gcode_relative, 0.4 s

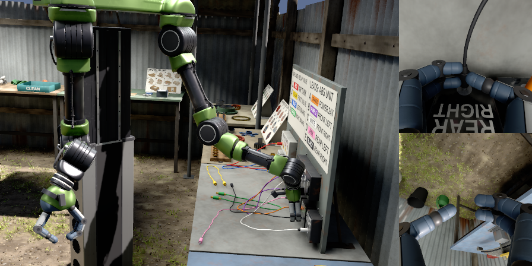R 370 -418 192, 26 -5 -96, 18 98 0, 25, tips 0 -21 130, 12 20 131, -12 20 131. L 532 470 53, 12 10 -99, -63 78 0, 4, tips 0 9 125, 12 -12 130, -12 -12 130. Base. Camera 1354 -896 766, -69 68 -24, 70 72 5

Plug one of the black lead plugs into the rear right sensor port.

T1 G91 G1 X-0.3 Y-0.4 Z-0.1 A0.0 B0.0 C0.0 S24.4
T2 G91 G1 X9.9 Y8.5 Z1.6 A0.0 B0.0 C0.0 S0.0
